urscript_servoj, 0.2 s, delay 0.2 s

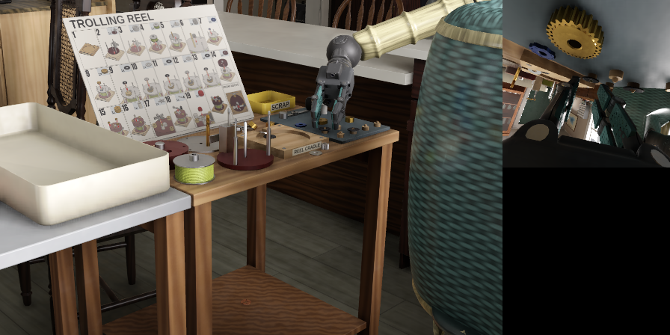R joints 130 63 37 115 -12 -65 78, 562 -215 48, -36 80 -47, -91 -41 0, 34. Torso joints 437. Camera -363 1101 473, 62 -71 -33, -75 -66 1
servoj([2.2673, 1.0924, 0.6469, 1.9995, -0.2154, -1.1356, 1.3618])
rq_move(178)
set_torso([0.437])

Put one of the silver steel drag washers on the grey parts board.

servoj([2.2940, 0.9908, 0.6778, 1.9939, -0.2403, -1.2379, 1.3328])
rq_move(165)
